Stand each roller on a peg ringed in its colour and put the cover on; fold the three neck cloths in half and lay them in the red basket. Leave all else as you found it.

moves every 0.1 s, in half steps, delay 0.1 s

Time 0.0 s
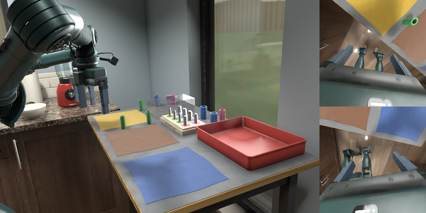C516 R451553437499600500574501433110e456491363 L416568525499600499574500433110e345524545

hold
B503501498
B511503492
B521505484
B532507477
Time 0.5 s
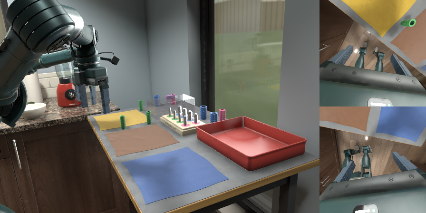C516 R452553438500600500573501432110e456491363 L419568527499600500573500432110e347524547

B542509470
B550510464
B556511459
B560512456
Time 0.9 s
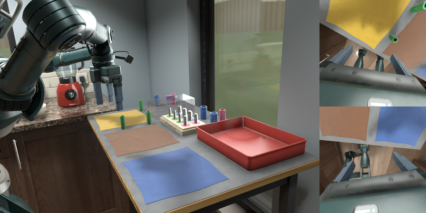C516 R463553445500600500566501425110e459491369 L438568536499600500566500425110e367524562

B563513454
B564513453
B564513453
B561512455
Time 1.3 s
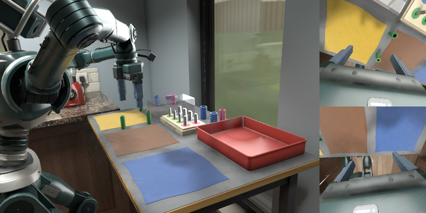C516 R480553453499600500554501416110e465491378 L468568547499600500555500416110e401524582

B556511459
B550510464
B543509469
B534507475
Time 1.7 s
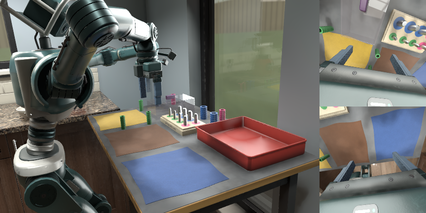C516 R495553457499600500544501410110e471491385 L495568552499600500544500410110e434524596

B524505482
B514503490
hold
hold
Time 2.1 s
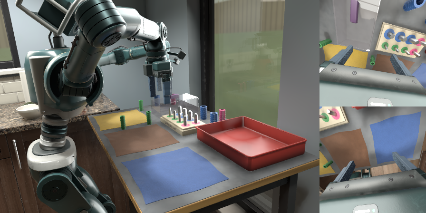C516 R501553459499600500539501408110e475491388 L506568553499600500540500408110e450524600

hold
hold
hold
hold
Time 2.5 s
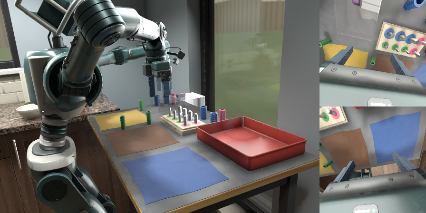C516 R501553458499600500540501408110e475491388 L506568553499600500540500408110e449524600

hold
L499500512500502500500
L496502526500504500492
L492502547500506500500
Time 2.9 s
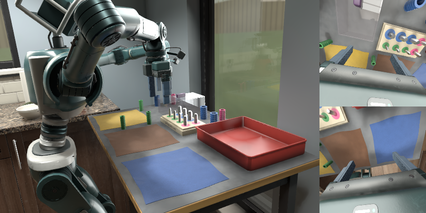C516 R501553458499600500540501408110e475491388 L505568555499600500539500408110e449524601

L490502565500508500489
L487504577500508500500
L487506581500508500494
L487504581500510500500
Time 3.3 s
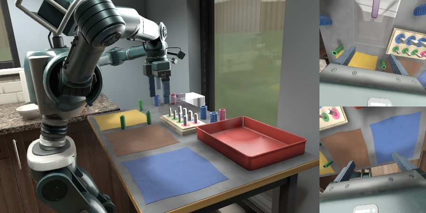C516 R501553458499600500540501408110e475491388 L503569569499600500534500406091e442525608

L489502581502510500494
L489504581502510500500e462496525
L487504579500510500494
L487502579500508500500
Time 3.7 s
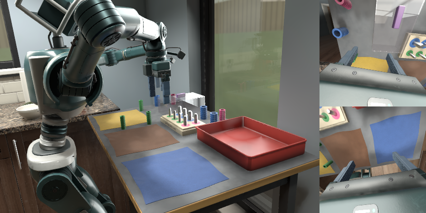C516 R501553458499600500540501408110e475491388 L500570587499600500526500403079e434526614

L487504581500508500493
L487504581502510500500
L487508579502510500495
L489520575500508500500
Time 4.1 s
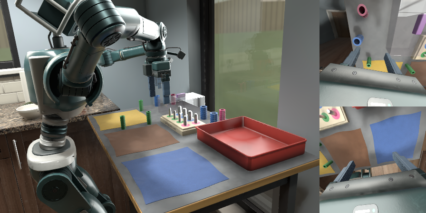C516 R501553458499600500540501408110e475491388 L498571605500600500519500402067e426527619

L490534569500508500500
L492554549502506500500
L497568530e486518505
L499570512
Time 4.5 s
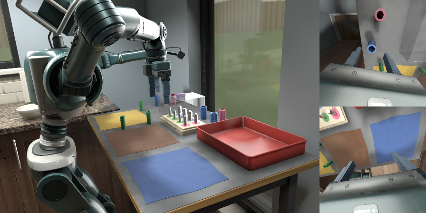C516 R501553458499600500540501408110e475491388 L496580618500600500514500401066e422530621

L500560504
L500544500
L500526500
L500512498
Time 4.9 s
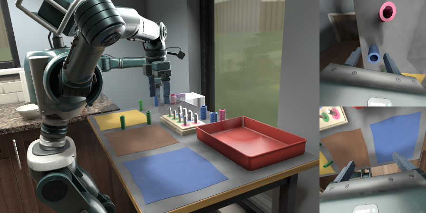C516 R501553458499600500540501408110e475492388 L496592619500600500514500401066e421534621

hold
L500500500500502500500
hold
hold
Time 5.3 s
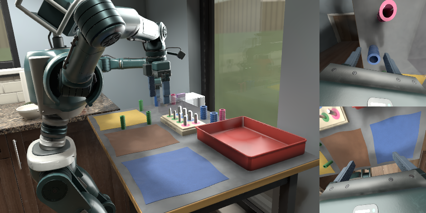C516 R501553458499600500540501408110e475492388 L496593619500600500514500401066e421535621

L498498496500500500497
L495498492
L496498496500500500497
L498498500500500500497
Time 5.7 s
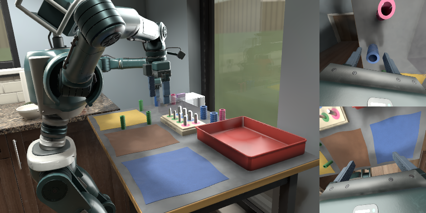C516 R501553458499600500540501408110e475491388 L495592618500600500513500401062e421535621

L500500500
L500500498500500500497
hold
L500500500500500500497
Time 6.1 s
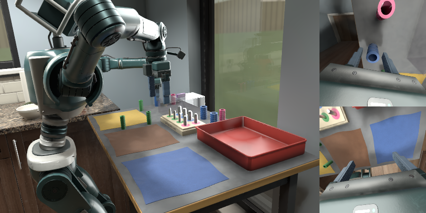C516 R501553458499600500540501408110e475491388 L495592618500600500513500401057e421535621

hold
L500500500500500500497
L500500500
L500500500500500500497
